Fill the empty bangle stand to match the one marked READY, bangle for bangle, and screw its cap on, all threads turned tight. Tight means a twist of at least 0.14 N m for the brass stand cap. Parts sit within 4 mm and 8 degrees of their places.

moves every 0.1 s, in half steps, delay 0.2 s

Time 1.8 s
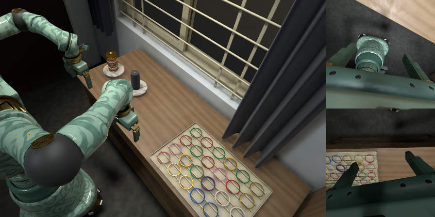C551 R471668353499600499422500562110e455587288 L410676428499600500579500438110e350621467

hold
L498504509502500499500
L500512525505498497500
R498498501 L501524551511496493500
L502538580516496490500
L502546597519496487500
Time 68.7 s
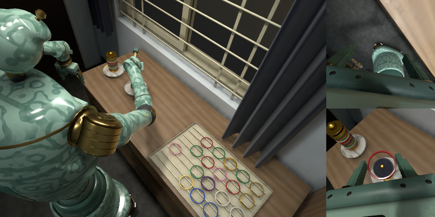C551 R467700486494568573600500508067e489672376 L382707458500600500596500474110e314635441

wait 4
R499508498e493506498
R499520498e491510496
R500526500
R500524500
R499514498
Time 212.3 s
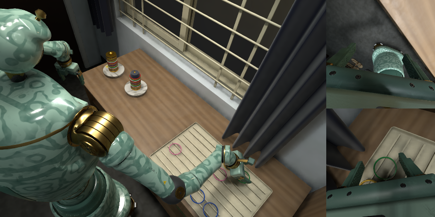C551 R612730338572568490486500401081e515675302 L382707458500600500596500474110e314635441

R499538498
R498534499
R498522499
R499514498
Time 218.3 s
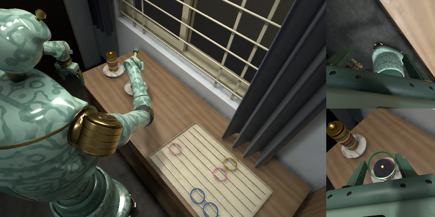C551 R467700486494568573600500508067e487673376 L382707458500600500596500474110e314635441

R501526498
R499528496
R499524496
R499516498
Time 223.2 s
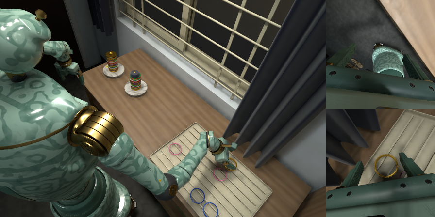C551 R598730354572568491487500401084e510681307 L382707458500600500596500474110e314635441

hold
R499508498
R499518498
R498532499
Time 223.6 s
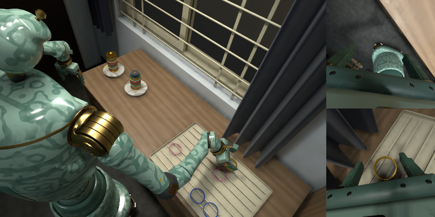C551 R599730354572568490485500401084e510681307 L382707458500600500596500474110e314635441

R498538499
R499532498
R499522498
R498514499
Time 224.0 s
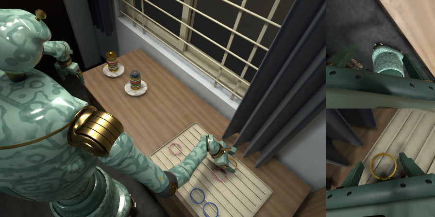C551 R599736353572568489485500401084e510682308 L382707458500600500596500474110e314635441

R498508501
hold
hold
R499498498500500500484
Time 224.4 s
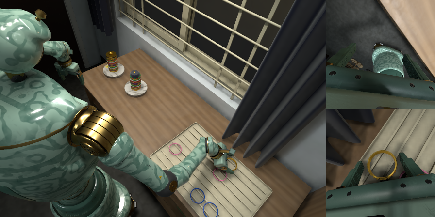C551 R598740353572568489485500401084e510682309 L382707458500600500596500474110e314635441

hold
hold
R500500500500500500496
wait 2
R500496500500498500500
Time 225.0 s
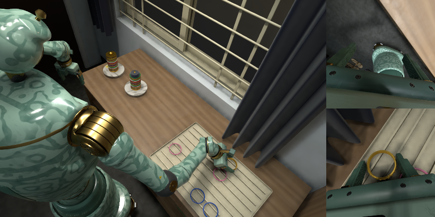C551 R599740353572568489485500401070e510682309 L382707458500600500596500474110e314635441

R498482501500494500500
R497464503500490500500
R480446520500484500500
R461438541500476500500
R440452561500472500500
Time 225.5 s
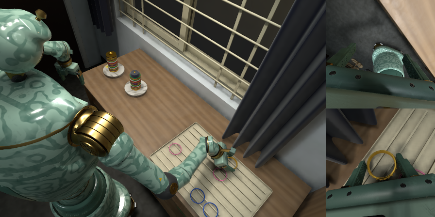C551 R598736353573568493490500401070e510681306 L382707458500600500596500474110e314635441

R429470574500470500500e483510492
R422480580500470500500
R420480583500470500500
R422478580500470500500
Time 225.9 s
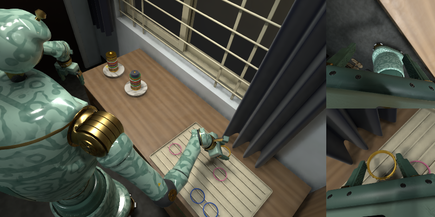C551 R586726366573568507510500400070e508681301 L382707458500600500596500474110e314635441

R422478580502470499500
R420480581502468499500
R420480583500468500500e492512525
R420478583500470500500
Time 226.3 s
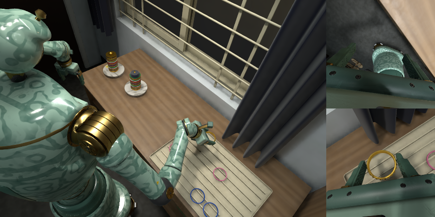C551 R569721384570568523532500405070e506684303 L382707458500600500596500474110e314635441

R420478581501470502500
R418478581501470502500
R420478581500470500500
R420478581502468499500e493510545
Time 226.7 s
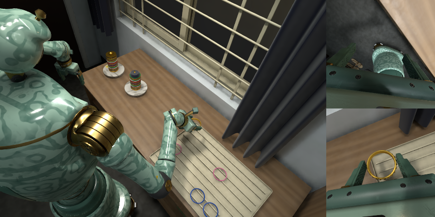C551 R553717400563568537550500414070e504686310 L382707458500600500596500474110e314635441

R419478579502468501500
R419478579501470502500
R419478579500470500500
R419478579500470500500
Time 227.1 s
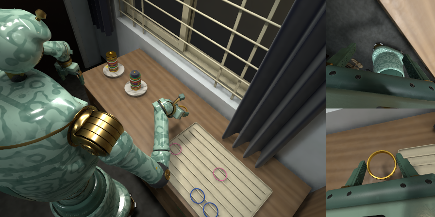C551 R536713417553568551569500428070e503688320 L382707458500600500596500474110e314635441

R419478579501470502500e487500561
R419478579501468502500e486498564
R419478579502468499500e488492565
R419478579502470499500e487488568
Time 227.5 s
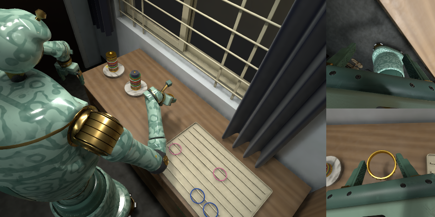C551 R516708437538568562585500447070e501688334 L382707458500600500596500474110e314635441

R419478579500470500500e485484568
R419480579501470502500e483480571
R419482577501470502500e481476569
R419486577501470502500e478472568
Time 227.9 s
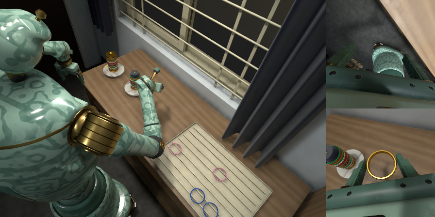C551 R498703455523568569595499469070e498686349 L382707458500600500596500474110e314635441

R419490577500470500500e476468568
R421496577500470500500e472466567
R426498571502472501500
R444500554502480501500
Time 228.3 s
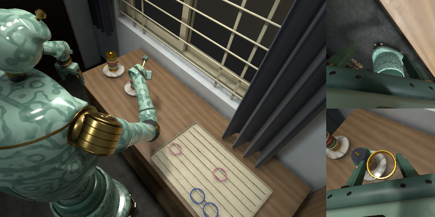C551 R480700473507569572600499491070e493680365 L382707458500600500596500474110e314635441

R465500532501486502500
R483500515
hold
hold
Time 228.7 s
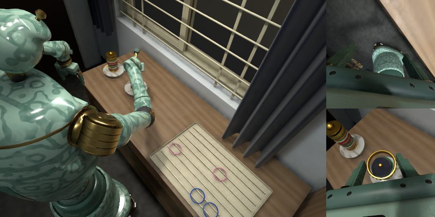C551 R468701485496568573600500506070e488673376 L382707458500600500596500474110e314635441

hold
hold
R499510498
R499522498
R499528498
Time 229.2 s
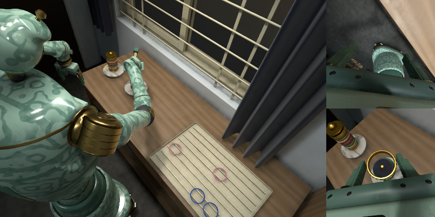C551 R467701486494568573600500508070e488673376 L382707458500600500596500474110e314635441

R499526498
R499522498
R499518498
R500514500
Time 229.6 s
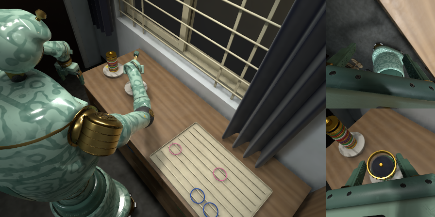C551 R467706486494568573600500508070e487674375 L382707458500600500596500474110e314635441

R500514500499500498514
R499508498
hold
hold
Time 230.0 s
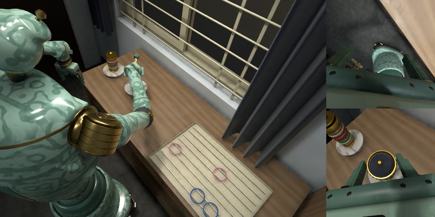C551 R467710486494568573600500508072e486674375 L382707458500600500596500474110e314635441

R501496498
R502490485
R504480468
R508464442e525528454
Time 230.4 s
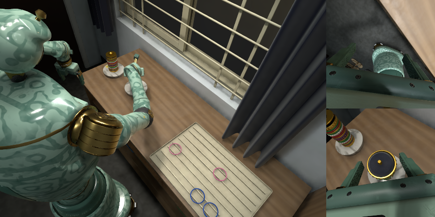C551 R467710485494568573600500508084e486675375 L382707458500600500596500474110e314635441

R514456420
R532470409500504500500
R552490408500510500500
R566506411500514500500e539524413
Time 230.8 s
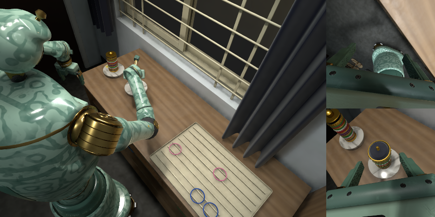C551 R469702471495568573600500508084e492680365 L382707458500600500596500474110e314635441

R570514411500518500500
R570516413500518500500
R572516413500518500500
R574516412498518501500e530500408
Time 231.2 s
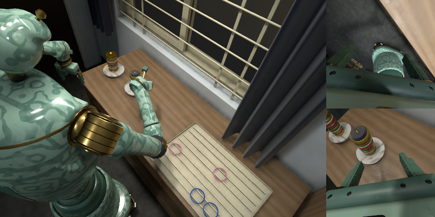C551 R483704451503568574600500496084e501685347 L382707458500600500596500474110e314635441

R574516412498520501500
R572516413500520500500
R572516411499518498500
R572516411499518498500e523470405
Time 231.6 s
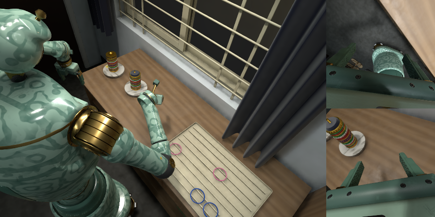C551 R499707432513568572598501482084e508685326 L382707458500600500596500474110e314635441

R569516410500520500500e517466407
R569516408500520500500e516458409
R569516408500518500500e514450412
R566516406499518498500e509444415
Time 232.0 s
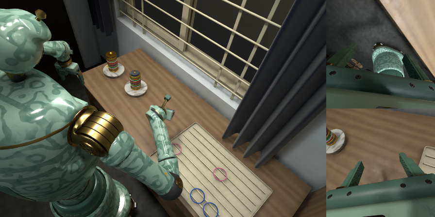C551 R514710412523568570595501469084e514678305 L382707458500600500596500474110e314635441

R564516405499520498497e500444421
R562516405500522500500e490448424
R562516403500524500500e477458429
R562516399498528499500e459476432
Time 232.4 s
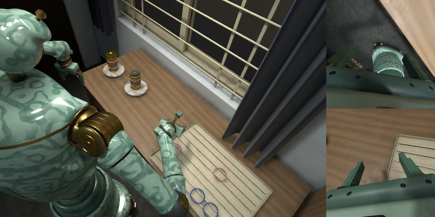C551 R526713394531568567591500458081e515666286 L382707458500600500596500474110e314635441

R562518397498534499500e446492438
R560518396499538498500
R557518394499540498500
R555518393499540498500
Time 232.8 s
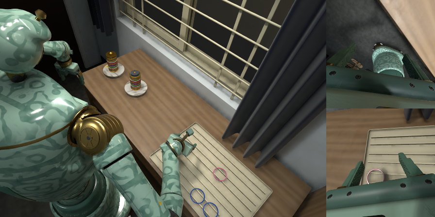C551 R541717370545568557578501438081e508659271 L382707458500600500596500474110e314635441

R554516391500540500500
R552516389500540500500
R550518390498540499500e440510476
R547518388498538499500e444512484
